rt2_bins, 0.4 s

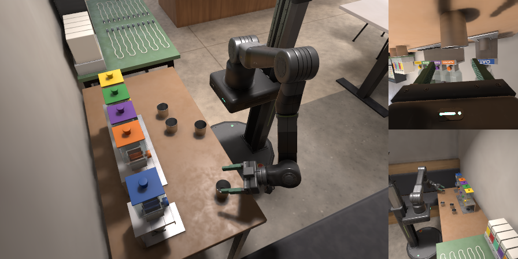R 383 476 98, 82 -46 -34, 49 87 1, 84. Base. Camera 652 853 912, -24 -61 -76, -92 39 -1

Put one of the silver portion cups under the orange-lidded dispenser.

0 117 139 114 127 128 125 59 128 128 128
